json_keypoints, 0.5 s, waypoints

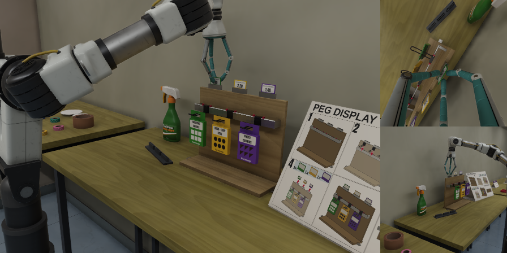R 659 -130 325, 10 -3 -100, 99 5 9, 17, tips 0 -17 199, 12 7 200, -13 7 199. Base. Camera -191 -973 485, 63 73 -27, 76 -65 1
{"arm": {"points": [647.8, -126.9, 444.5, 640.8, -130.9, 323.4, 677.7, -129.1, 326.9], "thumb": [0.0, -16.6, 199.5], "index": [11.9, 7.0, 200.1], "middle": [-12.6, 7.1, 199.5]}, "base": [0.0, 0.0, 0.000]}

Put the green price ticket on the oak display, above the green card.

{"arm": {"points": [644.6, -126.8, 464.2, 628.9, -131.0, 342.0, 685.0, -128.4, 347.8], "thumb": [0.0, -27.0, 199.5], "index": [23.7, 13.2, 199.2], "middle": [-23.7, 14.0, 199.6]}, "base": [-0.1, -0.1, 0.000]}
